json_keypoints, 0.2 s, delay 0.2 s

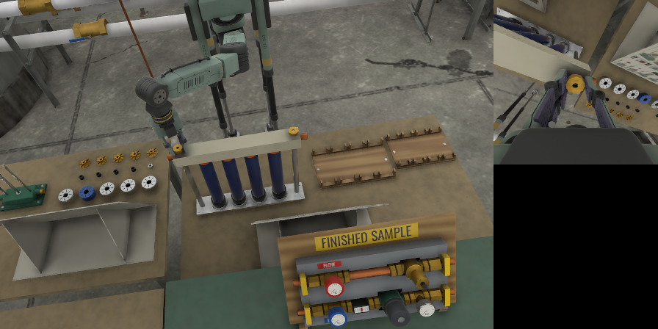R 806 -219 1059, 0 1 -100, 38 -92 -1, 30. Base. Camera 1644 56 2007, -61 -5 -79, 10 99 -13
{"arm": {"points": [805.0, -219.7, 1178.9, 796.1, -195.7, 1059.0, 815.2, -241.6, 1058.7]}, "base": [0.0, 0.0, 0.000]}

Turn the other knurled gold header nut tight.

{"arm": {"points": [807.0, -219.9, 1178.8, 819.5, -200.1, 1059.0, 797.6, -239.2, 1058.6]}, "base": [-0.1, 0.1, 0.000]}
